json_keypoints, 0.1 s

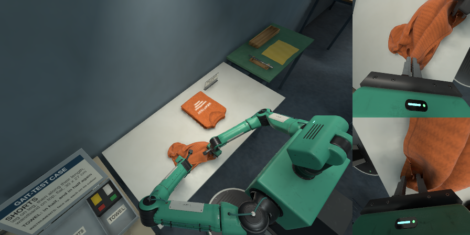R 467 -92 827, -1 0 -100, 100 0 -1, 28. L 550 149 965, 38 -32 -87, -92 -20 -33, 4. Base. Camera 182 487 2240, 44 -36 -82, -68 -73 -4
{"right": {"points": [468.2, -91.0, 946.8, 443.6, -91.5, 826.9, 491.4, -91.6, 826.6]}, "left": {"points": [504.5, 187.8, 1068.9, 539.2, 147.0, 960.9, 561.6, 151.8, 969.0]}, "base": [0.0, 0.0, 0.000]}

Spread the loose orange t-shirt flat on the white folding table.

{"right": {"points": [468.0, -91.7, 950.2, 443.4, -92.1, 830.3, 491.3, -92.3, 830.0]}, "left": {"points": [504.6, 187.5, 1069.1, 541.0, 147.2, 961.7, 559.4, 151.1, 968.3]}}
